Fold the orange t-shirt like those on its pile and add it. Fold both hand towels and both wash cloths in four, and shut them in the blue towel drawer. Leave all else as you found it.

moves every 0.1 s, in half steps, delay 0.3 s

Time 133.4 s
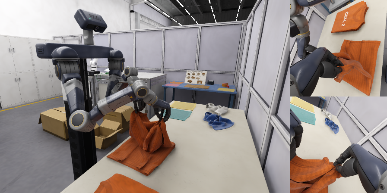C515 R524580445509598516587484546000t509539623i521545624m505553628r488548622l472549609e431570410 L489577465508599514468489594000t513457624i523446627m503455623r488453622l472451609e438581508

B502527499
B502538499
B502548500
B503556500
B504561499
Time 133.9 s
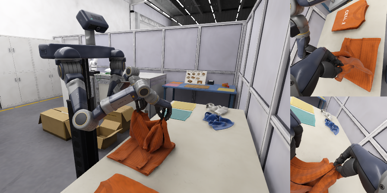C515 R529580453510598517587484546000t509539623i521545624m505553628r488548622l472549609e436570419 L494577473509599514469489594000t513457624i523446627m503455623r488453622l472451609e443581517

B504563499
B504563500
B503560500
B503554499
R496498500 B503546499
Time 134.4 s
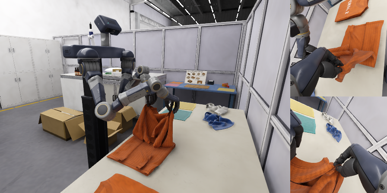C515 R545580482509598516587484546000t509539623i521545624m505553628r488548622l472549609e452570447 L510577503508599514469489594000t513457624i523446627m503455623r488453622l472451609e459581546

B502537500
B501525500
B501513500
hold
hold
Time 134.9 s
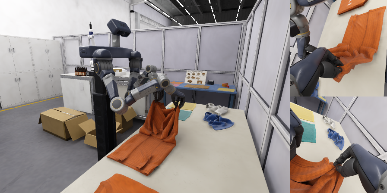C515 R557580503509598516588485546000t509539623i521545624m505553628r488548622l472549609e463570468 L522577524508599514469490594000t513457624i523446627m503455623r488453622l472451609e471581566

hold
hold
hold
hold
hold
